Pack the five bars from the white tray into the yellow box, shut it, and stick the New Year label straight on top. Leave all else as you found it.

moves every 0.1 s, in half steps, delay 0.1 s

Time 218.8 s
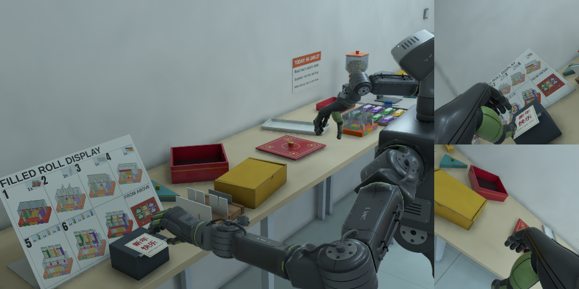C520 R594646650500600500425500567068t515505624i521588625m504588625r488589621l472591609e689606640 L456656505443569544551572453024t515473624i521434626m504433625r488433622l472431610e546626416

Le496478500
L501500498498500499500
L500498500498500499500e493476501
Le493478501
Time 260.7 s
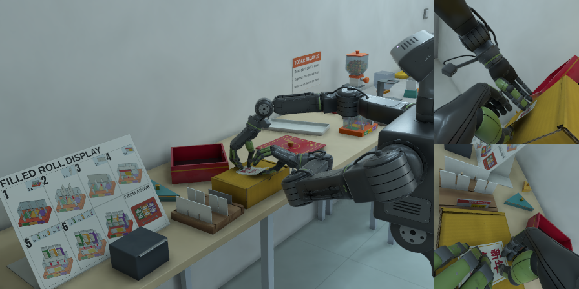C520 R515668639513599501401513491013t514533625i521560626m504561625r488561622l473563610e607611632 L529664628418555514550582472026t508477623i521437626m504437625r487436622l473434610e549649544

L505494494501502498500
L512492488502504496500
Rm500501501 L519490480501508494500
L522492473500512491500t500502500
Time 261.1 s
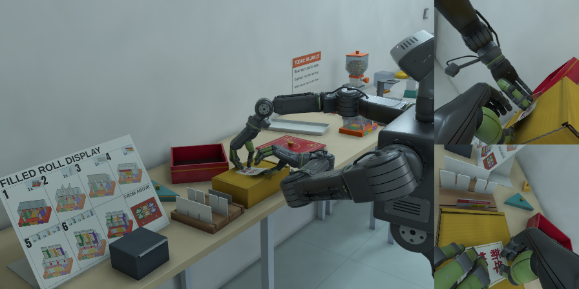C520 R515668639513599501401513490012t514533625i521560625m504561625r488561622l473563610e607611632 L532663627420557517551581471029t509480624i521437626m504437625r487436622l473434610e547649542

L523492462500516487500e461502466
L518490449500522482500e445502449
L508486433501526479500e431506427
L497484414501530474500e422508405
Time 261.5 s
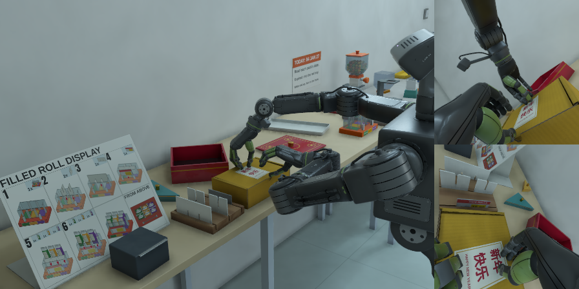C520 R515668639513599501401513490012t514533625i521560626m504561626r488561622l473563610e607611632 L535662619429565527555575463030t509481624i521437626m504437625r487436622l473434610e539649535

Rm499501500 L483478405500530473500e421500388
Ri500504501 L469474403499526475500e427490380
L453470404495518478500e436478380
L436464407491508482500e446468385
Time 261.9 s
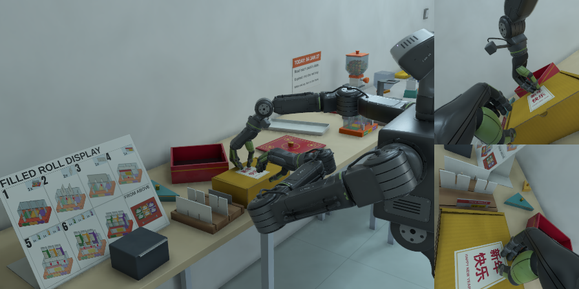C520 R515668639513599501401513491013t514533625i521560625m503561625r488561622l473563610e607611632 L530657597452578539560562450030t509481624i521437626m504437625r487436622l473434610e519648506

Rm501499500 L428460414490504484500e457460391
L428462419491500487500e467458398
L440468431492500489500e479462414
L460476454495500493500
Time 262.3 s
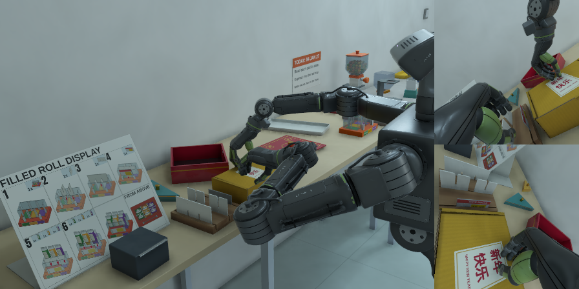C520 R515668639513599501401513491012t514533625i521559625m504561626r488561622l473563610e607611632 L516651581460585535565553446030t509481624i521437626m504437625r487436622l473434610e513642488

L478486476495500496500
Ri500505501 L493494492
hold
L502498501
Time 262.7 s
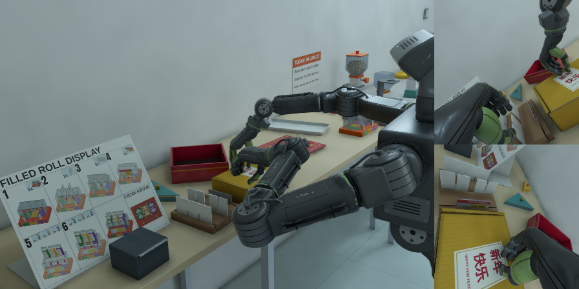C520 R515668639513599501401513491013t514533625i521560625m504561625r488561622l473563610e607611632 L512649577462587532566550444030t509481624i521437626m504437625r487436622l473434610e512638480

hold
Ri501505501m500498499
hold
L502498501
hold
L502498501
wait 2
R504496497i500505501
R505490498502504501500
R506482501503514504500
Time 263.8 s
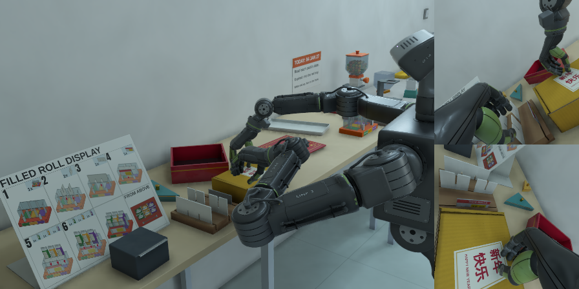C520 R515668638514599501401514491013t514533625i521563626m504560625r488561622l473563610e607610632 L512649577462587532566550444030t509481624i521437626m504437625r487436622l473434610e512638480

R510478503503526508500i500498500m500501501
R514486502502538514500i500496500
R519494502502550519500
R519500502504554520500i500497499
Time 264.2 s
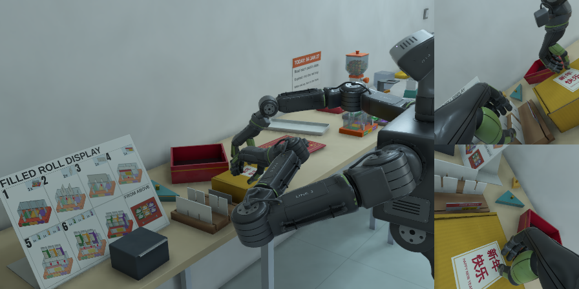C520 R517666639506600501401506513013t514533625i521562626m504560626r488561622l473563610e615605637 L512649577462587532566550444030t509481624i521437626m504437625r487436622l473434610e512638480

R517500502502550519500
R512500499502538514500
R508502502500524509500
R504512500500512504500e496500498
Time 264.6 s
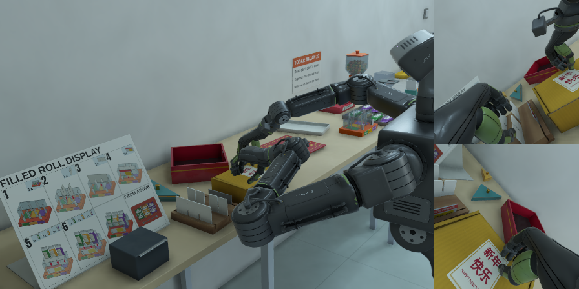C520 R519666640495600503409494542012t514533625i521560625m504560626r488561622l473563610e619602638 L512649577462587532566550444030t509481624i521437626m504437625r487436622l473434610e512638480

R503524499
R501516498 L503498499
R501502498
R500490496
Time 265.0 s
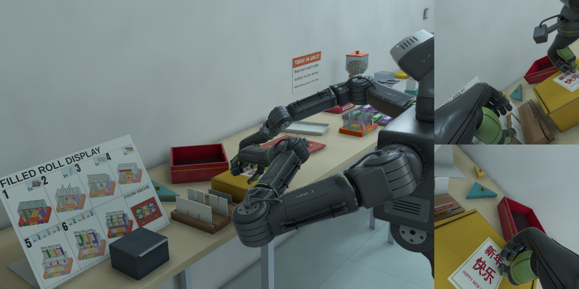C520 R520669640493600503412492547011t514534624i521560625m504560626r488561622l473563610e618602638 L512649577462587532566550444030t509481624i521437626m504437625r487436622l473434610e512638480

R492478489t501499500
R472480466
R456494448
R466512459
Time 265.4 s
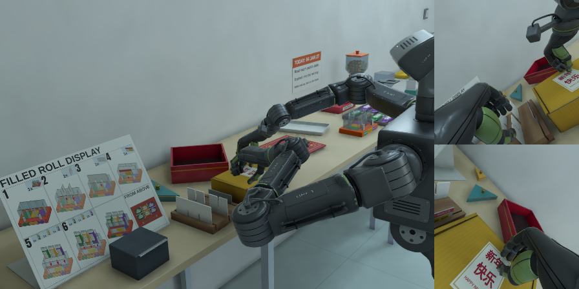C520 R515666635494600503412493546012t515533624i521560625m504560626r488561622l473563610e613602635 L512649577462587532566550444030t509481624i521437626m504437625r487436622l473434610e512638480

R487522485e479508488
R503516499
R506502501
R508490497t499499501
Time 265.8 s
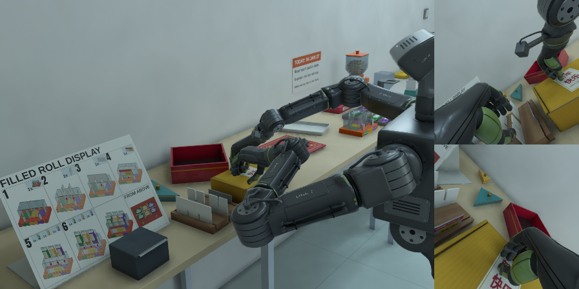C520 R512669631494600503412493547011t516534624i521560625m504560626r488561622l473563610e610602633 L512649577462587532566550444030t509481624i521437626m504437625r487436622l473434610e512638480

R514478489t499498501
R540480464
R563496444
R549512459
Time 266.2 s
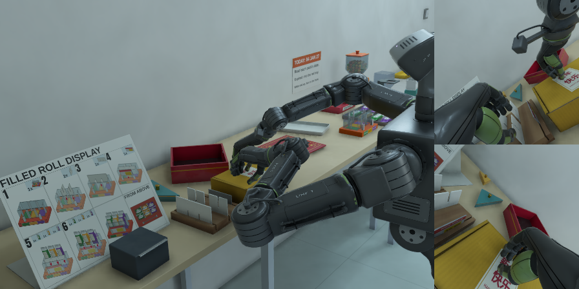C520 R516667628494600503412493547012t515533625i521560625m504560626r488561622l473563610e613600635 L512649577462587532566550444030t509481624i521437626m504437625r487436622l473434610e512638480

R520522485
R503518499
R500504500
R504490502e501488498
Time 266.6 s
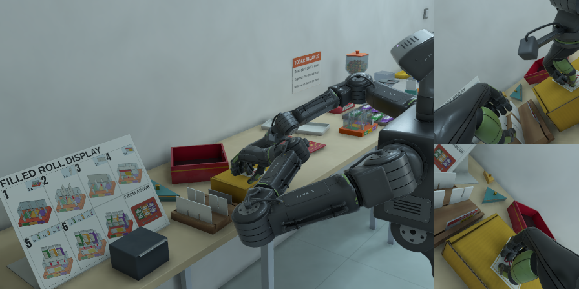C520 R522669623493600503412492547011t515534624i521560625m504560626r488561622l473563610e616600637 L512649577462587532566550444030t509481624i521437626m504437625r487436622l473434610e512638480

R511478510
R531478533
R551494551
R541512540
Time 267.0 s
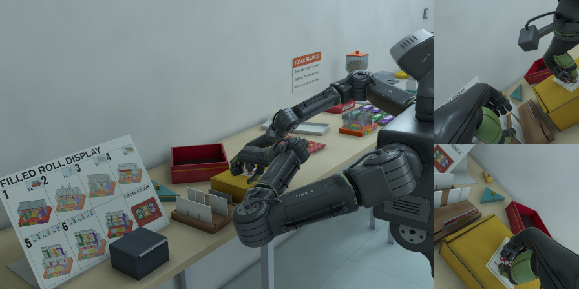C520 R524667626494600503412493547012t515533625i521560625m504560626r488561622l473563610e619598638 L512649577462587532566550444030t509481624i521437626m504437625r487436622l473434610e512638480

R515522514
R500516500
R499504497
hold
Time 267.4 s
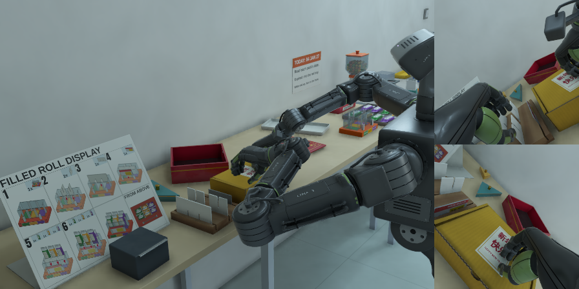C520 R529669631493600503412493546011t515534624i521560625m504560626r488561622l473563610e624600641 L512649577462587532566550444030t509481624i521437626m504437625r487436622l473434610e512638480

hold
Rt501499500
hold
R503502499t501492500i500506500m500506499r500506500l500506500
R503492499t501482500i500514500m500512499r500509500l500512500
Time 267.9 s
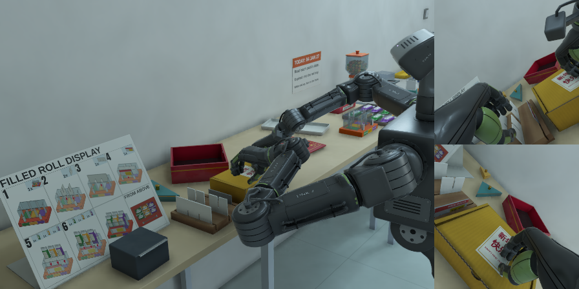C520 R529669631493600503412493546011t515534624i521560625m504560626r488561622l473563610e624600641 L512649577462587532566550444030t509481624i521437626m504437625r487436622l473434610e512638480

R506478501t501479500m500513500r500509500l500512500e504482497
R521456512500506500500t500486500r500509500l500509499
R539440525500512500500t500498500
R563434544500518500500t499503500
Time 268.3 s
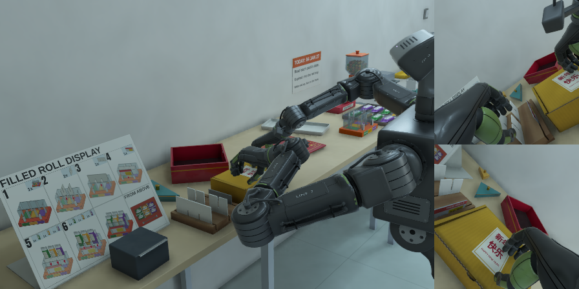C520 R532663633494600503413493549044t515515624i521574625m504574625r488572622l473576609e629595642 L512649577462587532566550444030t509481624i521437626m504437625r487436622l473434610e512638480

R581440557500522500500t500504500
R586446561500524500500e581478512
R580452556500524500500e573480506
R557464539501518498500t500501500
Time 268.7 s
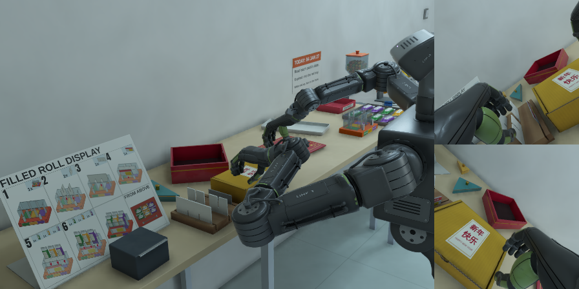C520 R548651645494600504422493563040t515519624i521574625m504574625r488575622l473577609e647591644 L512649577462587532566550444030t509481624i521437626m504437625r487436622l473434610e512638480

R534480521501510498500
R515490510
hold
hold
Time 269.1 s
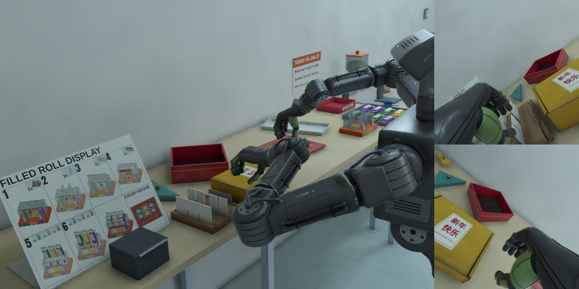C520 R555648650495600505427493568040t515519624i521574625m504574625r488575622l473577609e651591645 L512649577462587532566550444030t509481624i521437626m504437625r487436622l473434610e512638480

hold
R489504495500498500500t500505500i500495500m500494500r500494500l500493500
R474512490500494500500t500511500i500489500m500488500r500488500l500487500
R453522482500488500500t500511500i500489500m500488500r500488500l500487500
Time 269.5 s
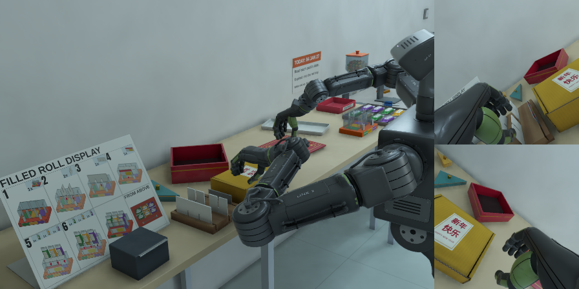C520 R552649649495600505425493566030t515524624i521569625m504569626r488569622l472571609e648591645 L512649577462587532566550444030t509481624i521437626m504437625r487436622l473434610e512638480

R435530478500484500500t500510500i500493500m500494500r500494500l500495500
R424536474500482500500t500503500i500496500m500496500r500496500l500497500
R420538473500482500500t500502500i500497500e425516486
R422540473501482503500i500499500e426518484
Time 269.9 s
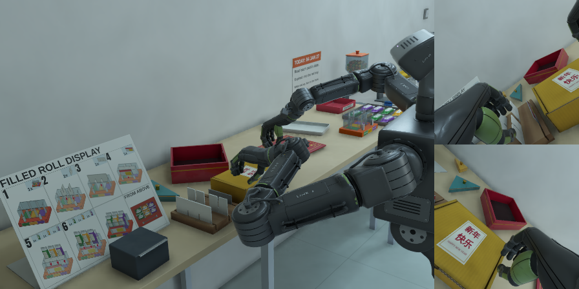C520 R537657644495600504418494556014t515532624i521561625m504561626r488561622l472563609e634594643 L512649577462587532566550444030t509481624i521437626m504437625r487436622l473434610e512638480

R427540476501482503500t500506498i499496499m500497499e431524482
R441536480499486502500t500501500i500499500m500499500
R459534484500490500500t500505499i500497499m500499499
R476520491t500499500i500501500m500501500
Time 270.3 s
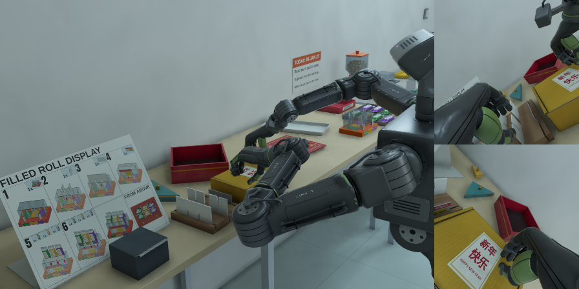C520 R524665640494600503412494548009t515535624i521559625m504559625r488561622l472563609e623598640 L512649577462587532566550444030t509481624i521437626m504437625r487436622l473434610e512638480

R492514494t500499501
R499514497i500502501
R503518499
R502512501
